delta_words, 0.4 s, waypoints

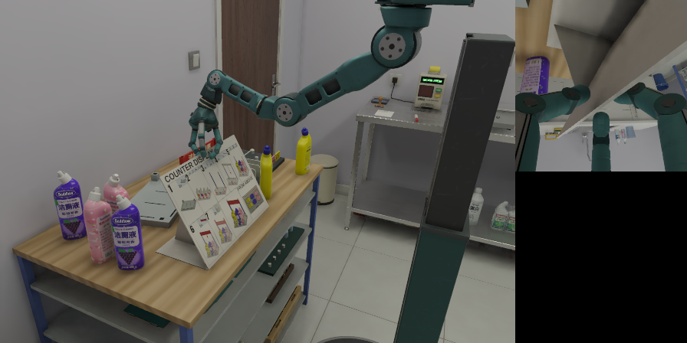R -158 459 1153, 8 80 -60, 83 -39 -41, 26, tips 0 -22 153, 18 11 152, -18 11 152. Base. Camera 718, 1 41 91, 100 -2 0

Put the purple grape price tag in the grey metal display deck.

R up 1 away 1 tipaway 0 close 10t500506500i496498500m504498500 B500500500
